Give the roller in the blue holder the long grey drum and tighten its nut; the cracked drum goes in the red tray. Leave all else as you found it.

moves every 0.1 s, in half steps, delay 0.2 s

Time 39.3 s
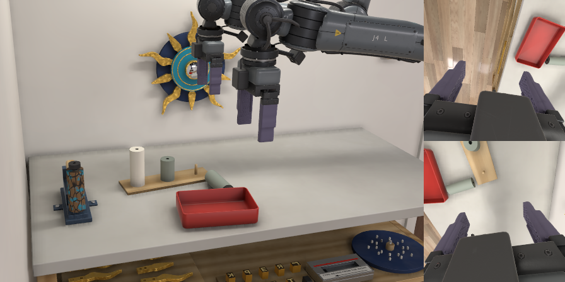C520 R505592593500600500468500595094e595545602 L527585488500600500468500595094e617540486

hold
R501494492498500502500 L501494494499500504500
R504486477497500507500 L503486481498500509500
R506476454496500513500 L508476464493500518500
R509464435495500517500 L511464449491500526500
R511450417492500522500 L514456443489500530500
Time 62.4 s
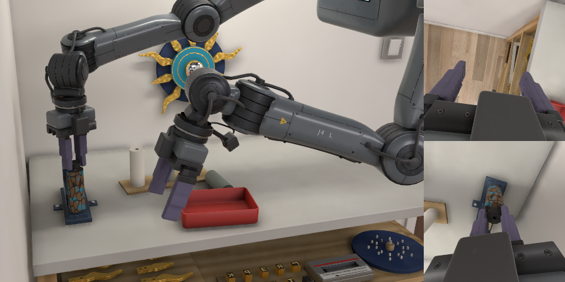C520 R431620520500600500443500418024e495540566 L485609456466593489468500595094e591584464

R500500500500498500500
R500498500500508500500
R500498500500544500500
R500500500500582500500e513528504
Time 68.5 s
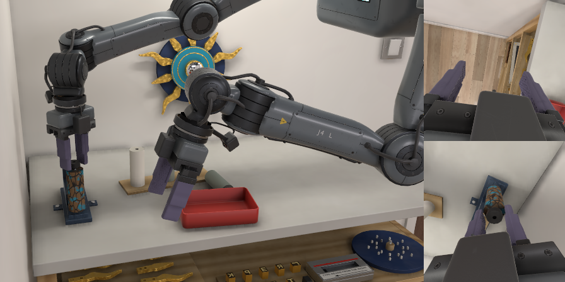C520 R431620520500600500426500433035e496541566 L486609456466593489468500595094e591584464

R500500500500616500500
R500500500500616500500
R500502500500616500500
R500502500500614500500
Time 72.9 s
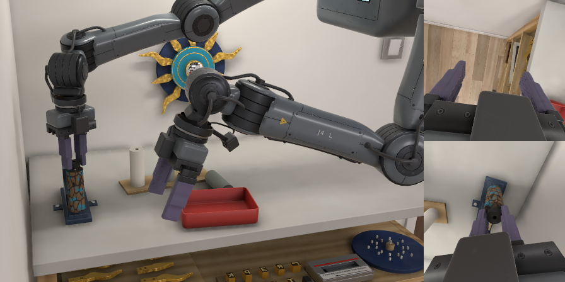C520 R431620520500600500443500418025e495540566 L485609456466593489468500595094e591584464

hold
R500500500500500500500
R500500502500500500510
hold
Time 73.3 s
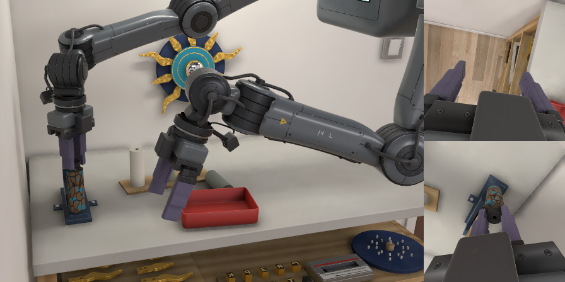C520 R431620520500600500450500413025e495539566 L486609456466593489468500595094e591584464

hold
R500500500
hold
hold
R500498500500508500500
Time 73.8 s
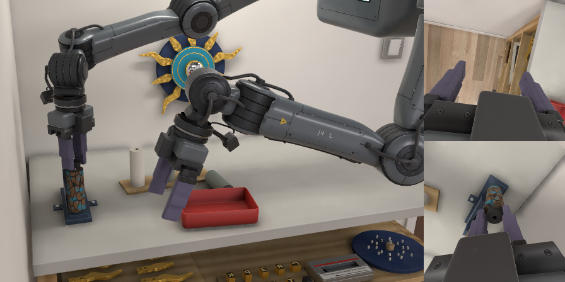C520 R431620521500600500450500413035e495539566 L486609456466593489468500595094e591584464

R500498500500542500500
R500500500500582500500
R502502500500604500500e519536503
R500502500500612500500
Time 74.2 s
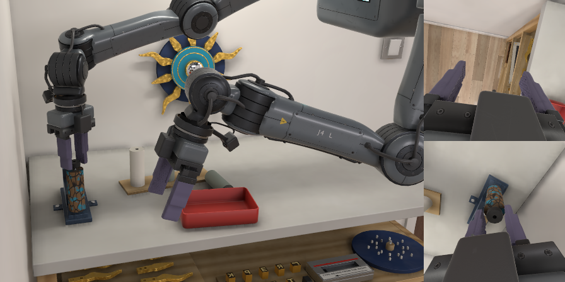C520 R430619521500600500432500426035e496541566 L486609456466593489468500595094e591584464

R500500500500616500500
R500500500500616500500
R500502500500614500500
R500502500500614500500
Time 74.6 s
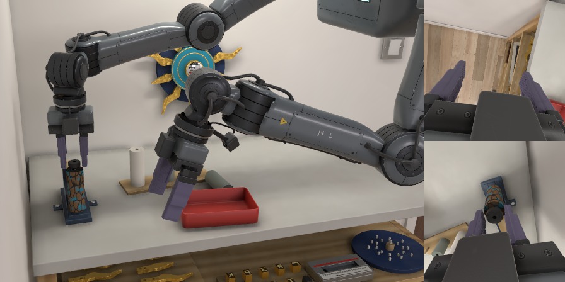C520 R431619521500600500400500492035e500548566 L486609456466593489468500595094e591584464

R500500500500616500500
R502500500500616500500
R500500500500614500500
R500500498502614500500
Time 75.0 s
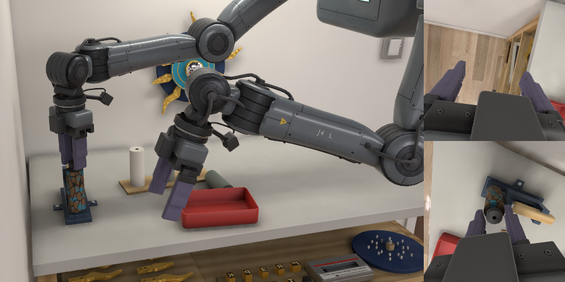C520 R431620521500600499430501572035e506555565 L486609456466593489468500595094e590584464

R500500498502614500500
R500500500500616502500
R500500502500616502500
R500500500500614500500
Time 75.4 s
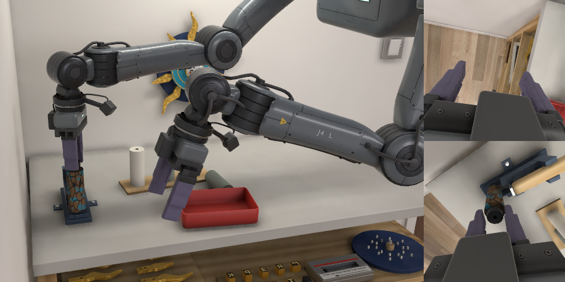C520 R431620520501600500510500599035e510558563 L486609456466593489468500595094e590584464

R498500498500614500500
R498500500502614500500
R500500500502608500500
R500498500500596500475
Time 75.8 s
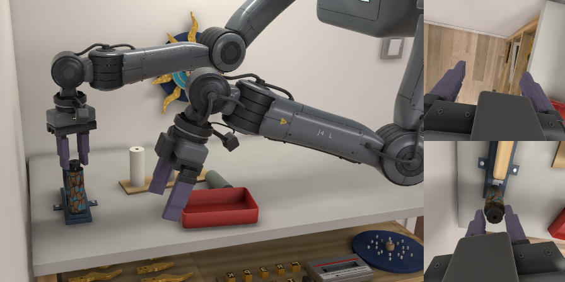C520 R431620520500600499583500555035e512558560 L486609456466593489468500595094e590584464

R500500502500558500500
R500500500500520500500
hold
R500500500500492502500
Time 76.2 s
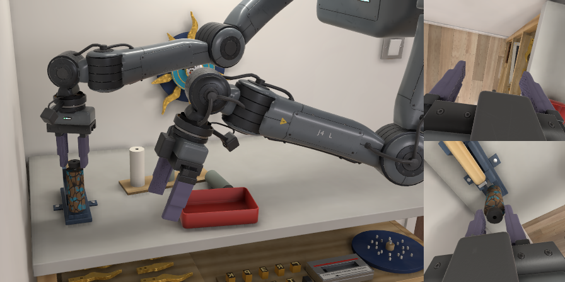C520 R431620521500600500600500492029e511555556 L486609456466593489468500595094e591584464

R500500500500456502500
R500500500500418500500
R498500500500396500500
R498500500500386500500
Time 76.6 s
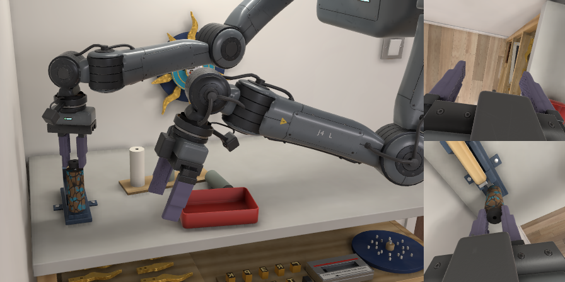C520 R431620521500600500600500504025e511556557 L486609456466593489468500595094e591584464

R500500500500384500500
R500500500500384500500
R500500500500386500500
R500500502500386500500
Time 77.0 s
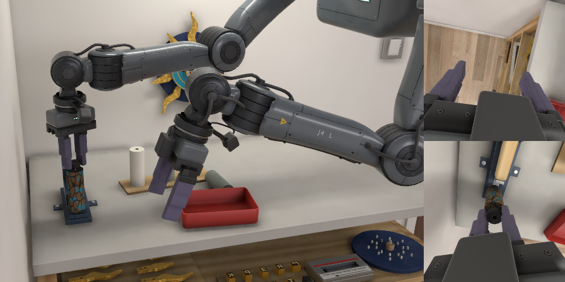C520 R431620520500600500555500583025e511559561 L486609456466593489468500595094e591584464

R500500502500384500500
R498500500500384500500
R498500500500386500500e477480510
R500500500500386500500
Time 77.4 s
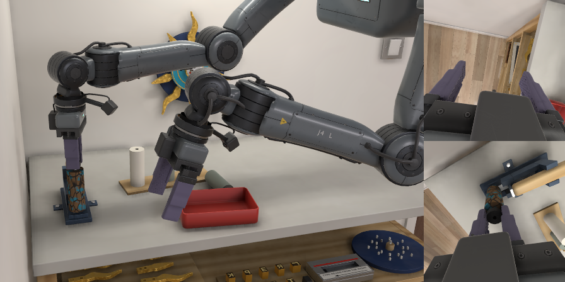C520 R431620520500600500471500596025e509558564 L486609456466593489468500595094e591584464

R500500500500384500500
R500500500500384500500
R500498500500386498500
R500498500500384498500
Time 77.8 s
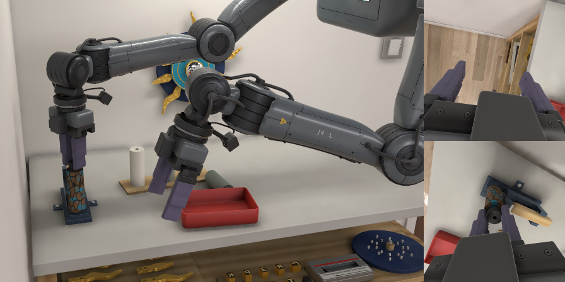C520 R431620520500600500408500539025e503552566 L486609456466593489468500595094e591584464

R500498500500384500500
R500500500500386500500
R500498500500392500500
R500498502500404500500
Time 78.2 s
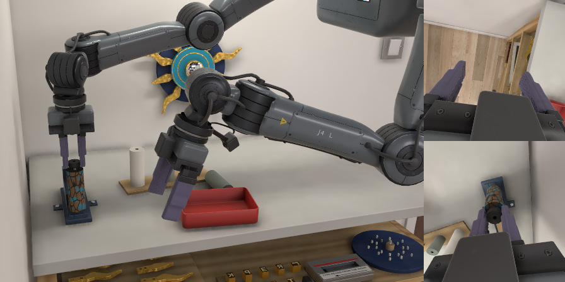C520 R431620520500600500411500454025e497543566 L486609456466593489468500595094e591584464

R500492500500442500500
R498486500500480500500
hold
R500496500
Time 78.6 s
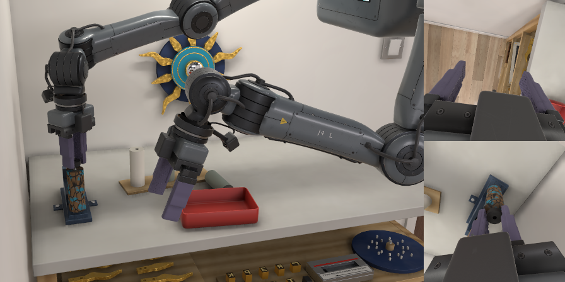C520 R431618521500600500450500413025e494539566 L486609456466593489468500595094e591584464

hold
hold
hold
hold
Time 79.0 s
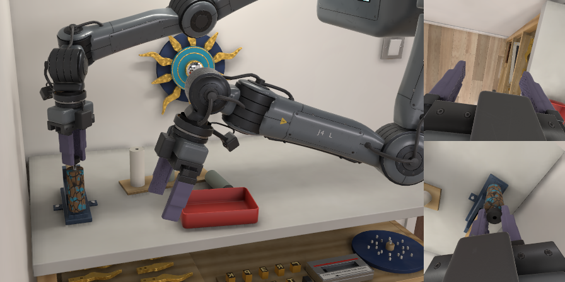C520 R431617521500600500450500413025e494539566 L486609456466593489468500595094e591584464

R500482500 L490500514501504506470
R499466506500502500500 L479502530500510512500
R494462536500510500500 L467504551499518518500
R494468566500518498500 L457504565500522524500
R494480576500520498500 L457504567500520524500
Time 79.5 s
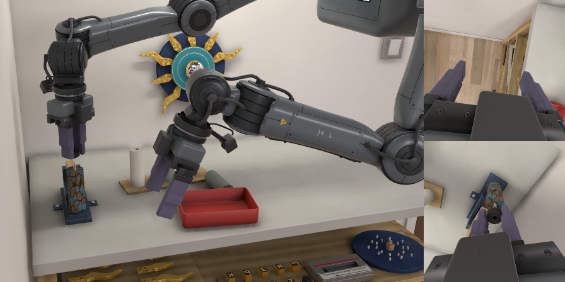C520 R430612523499600500448500415025e494538568 L481610462458590491475498597094e591585467

R492488569500520500500e504522532 L462502560502518520500
R493494562500518500500e521544516 L465500551501518518500
R493496572500522500500e532554506 L462502558500518522500
R491504597502530500500e534556510 L453504576500524531500
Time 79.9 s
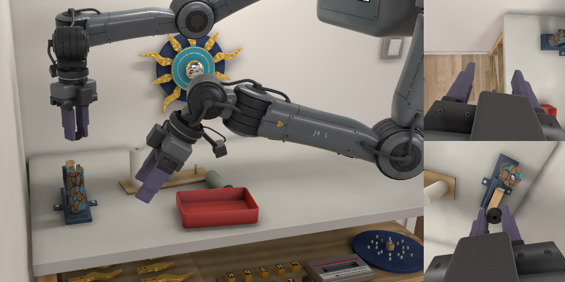C520 R429608537500600500437499423025e493541574 L473610474445583498489494599064e592585472

R490512614502536500500e536554520 L444502592501532536500
R492526609502536500500e535550534 L437502601501536538500
R492532587502532500500e528542542 L435500601501536540500
R492530558500524500500 L440502592501536540500
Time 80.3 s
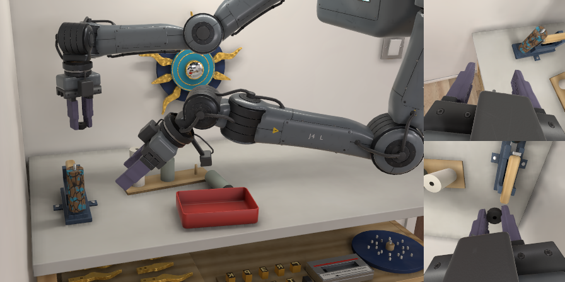C520 R427611561500600500419500442025e502555580 L461611494426566514514495599064e591585480

R496520535500516502500 L446506581503532536500
R497510515 L446516563502520522500
L449526546500508510500
R498498500 L458524528
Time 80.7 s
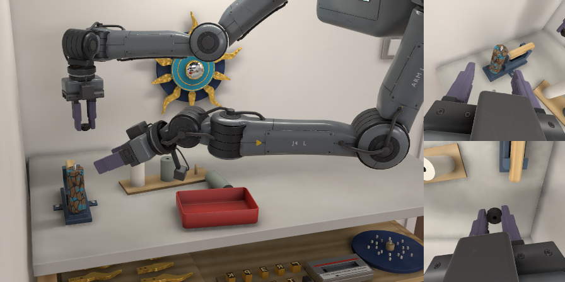C520 R426616570500600500412500453025e505559586 L448613512417547532536499593064e583583481

L474520513e469490498
L489512504e484494493
hold
hold
